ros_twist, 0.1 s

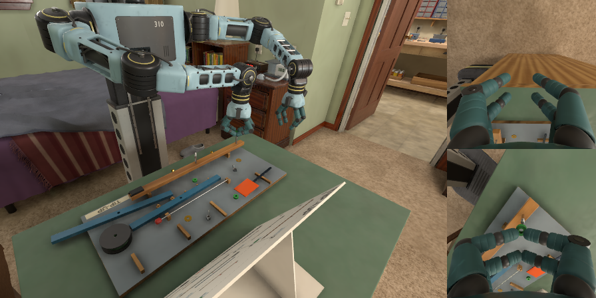R 399 151 871, -2 -4 -100, 76 64 -4, 5, tips 19 -11 109, 19 10 109, -19 6 108, -19 -6 108. L 463 401 869, 0 0 -100, 100 1 0, 33, tips 18 25 131, 19 -25 131, -19 -25 131, -19 25 131. Base. Camera 883 -379 1274, -60 58 -54, 68 73 3

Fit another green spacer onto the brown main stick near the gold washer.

right_twist: {linear: {x: 0.000, y: 0.005, z: -0.034}, angular: {x: 0.00, y: 0.00, z: 0.00}}
right_gripper: {position: 0.000}
right_thumb: {thumb_x: 0.000, thumb_y: 0.000, thumb_z: 0.000}
right_index: {index_x: 0.000, index_y: 0.005, index_z: 0.012}
right_middle: {middle_x: 0.000, middle_y: 0.000, middle_z: 0.000}
right_ring: {ring_x: 0.000, ring_y: 0.000, ring_z: 0.000}
left_twist: {linear: {x: 0.000, y: 0.000, z: 0.000}, angular: {x: 0.00, y: 0.00, z: 0.00}}
left_gripper: {position: 0.034}
left_thumb: {thumb_x: 0.000, thumb_y: 0.000, thumb_z: 0.000}
left_index: {index_x: 0.000, index_y: 0.000, index_z: 0.000}
left_middle: {middle_x: 0.000, middle_y: 0.000, middle_z: 0.000}
left_ring: {ring_x: 0.000, ring_y: 0.000, ring_z: 0.000}
cmd_vel: {linear: {x: 0.000, y: 0.000}, angular: {z: 0.00}}
